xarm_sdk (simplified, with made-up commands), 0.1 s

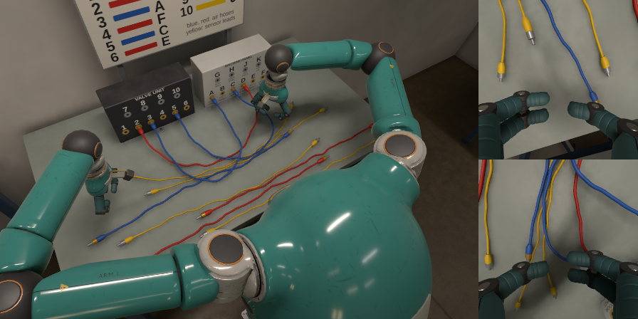R 456 -162 93, 5 -6 -100, 89 46 1, 21, tips 0 -20 129, 12 18 130, -12 18 130. L 430 385 92, 5 7 -100, -88 48 -2, 21, tips 0 20 129, 12 -18 130, -12 -19 131. Base. Camera -64 307 850, 46 -31 -83, -53 -85 3
right.set_servo_cartesian([456.3, -161.6, 93.2, 179.2, 4.6, 117.2])
right.set_gripper_position(140)
right.move_thumb(0.0, -19.6, 129.4)
right.move_index(11.5, 18.2, 130.5)
right.move_middle(-11.5, 18.5, 130.3)
left.set_servo_cartesian([430.1, 385.5, 92.1, -179.1, 4.9, -118.6])
left.set_gripper_position(141)
left.move_thumb(0.0, 19.7, 129.3)
left.move_index(11.5, -18.1, 130.3)
left.move_middle(-11.5, -18.6, 130.7)
base.move(0.0, 0.0, 0.0)

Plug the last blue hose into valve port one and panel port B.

right.set_servo_cartesian([438.3, -181.7, 87.5, 179.7, 4.5, 108.3])
right.move_thumb(0.0, -19.5, 129.4)
right.move_index(11.5, 18.4, 130.5)
right.move_middle(-11.5, 18.3, 130.3)
left.set_servo_cartesian([410.0, 420.3, 84.7, -179.3, 4.8, -109.4])
left.set_gripper_position(143)
left.move_thumb(0.0, 19.6, 129.3)
left.move_index(11.5, -18.3, 130.2)
left.move_middle(-11.5, -18.8, 131.1)
